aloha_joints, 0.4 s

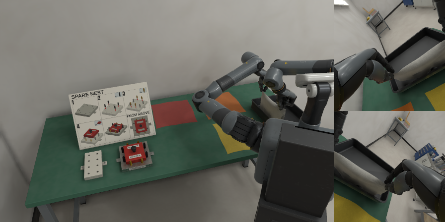R joints 131 25 -99 86 -74 98 -51, 439 82 986, 0 0 -100, 61 -80 0, 0, tips 15 38 124, 24 51 125, 6 45 65, -13 42 58. L joints 56 69 -31 106 94 -75 -6, 596 197 985, 0 0 -100, -61 79 0, 0, tips 15 -37 124, 24 -50 125, 6 -44 66, -13 -42 58. Torso joints 519. Base. Camera -804 128 1778, 73 37 -58, 41 -91 -6
[0.977, 1.207, -0.543, 1.852, 1.645, -1.317, -0.103, 0.00, 0.015, -0.037, 0.124, 0.024, -0.050, 0.125, 0.006, -0.044, 0.066, -0.013, -0.042, 0.058, 2.288, 0.444, -1.721, 1.501, -1.289, 1.713, -0.886, 0.00, 0.015, 0.038, 0.124, 0.024, 0.051, 0.125, 0.006, 0.045, 0.065, -0.013, 0.042, 0.058, 0.519, 0.000, 0.000, 0.000]

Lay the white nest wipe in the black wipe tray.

[0.959, 1.144, -0.585, 1.835, 1.575, -1.247, -0.100, 0.00, 0.017, -0.047, 0.122, 0.023, -0.041, 0.122, 0.006, -0.044, 0.065, -0.013, -0.042, 0.058, 2.254, 0.456, -1.765, 1.538, -1.344, 1.678, -0.873, 0.00, 0.017, 0.045, 0.122, 0.023, 0.044, 0.122, 0.006, 0.045, 0.065, -0.013, 0.042, 0.058, 0.519, 0.000, 0.000, 0.000]
